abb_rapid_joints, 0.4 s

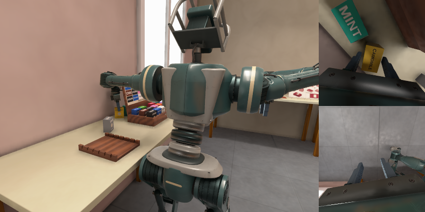R joints 116 59 -116 105 -79 84 118, 446 -301 151, 0 -1 -100, -97 -25 0, 51. L joints 94 88 -104 58 -77 81 -78, 343 684 72, 9 -11 -99, -73 -68 1, 59. Torso joints 346. Base. Camera -721 -205 405, 87 44 -22, 45 -89 2
T_ROB_R: MoveAbsJ [115.9,59.0,-116.0,104.9,-78.7,83.5,117.9], vmax, fine, tool0;
T_ROB_R: g_MoveTo 50.9;
T_ROB_L: MoveAbsJ [94.1,88.3,-103.6,58.3,-77.0,80.8,-78.3], vmax, fine, tool0;
T_ROB_L: g_MoveTo 59.1;
Set_torso [346.1];
Set_base [0.0,0.0,0.0];

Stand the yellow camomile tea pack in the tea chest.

T_ROB_L: g_MoveTo 41.0;
Set_base [0.1,-0.1,0.0];
